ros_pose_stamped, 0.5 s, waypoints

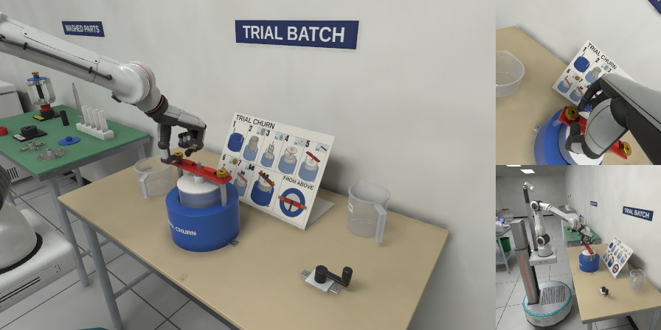R 522 -156 222, -1 0 -100, 100 0 -1, 17, tips 26 39 154, 26 91 155, 9 64 89, -14 61 80, -31 59 72. Base. Camera -45 -884 641, 69 58 -44, 63 -77 -3
pose: {position: {x: 0.5222, y: -0.1556, z: 0.2224}, orientation: {x: -0.708, y: -0.706, z: 0.003, w: 0.004}}
gripper: {position: 0.0172}
thumb: {thumb_x: 0.0256, thumb_y: 0.0392, thumb_z: 0.1542}
index: {index_x: 0.0261, index_y: 0.0914, index_z: 0.1554}
middle: {middle_x: 0.0092, middle_y: 0.0640, middle_z: 0.0893}
ring: {ring_x: -0.0140, ring_y: 0.0611, ring_z: 0.0796}
little: {little_x: -0.0312, little_y: 0.0593, little_z: 0.0725}
base: {forward: 0.0000, left: 0.0000, turn_left: 0.000}

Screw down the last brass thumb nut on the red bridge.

pose: {position: {x: 0.5310, y: -0.1537, z: 0.2244}, orientation: {x: -0.708, y: -0.706, z: 0.003, w: 0.002}}
gripper: {position: 0.0173}
thumb: {thumb_x: 0.0246, thumb_y: 0.0391, thumb_z: 0.1542}
index: {index_x: 0.0251, index_y: 0.0934, index_z: 0.1558}
middle: {middle_x: 0.0092, middle_y: 0.0620, middle_z: 0.1043}
ring: {ring_x: -0.0139, ring_y: 0.0578, ring_z: 0.0890}
little: {little_x: -0.0300, little_y: 0.0559, little_z: 0.0813}
base: {forward: 0.0001, left: 0.0001, turn_left: 0.000}
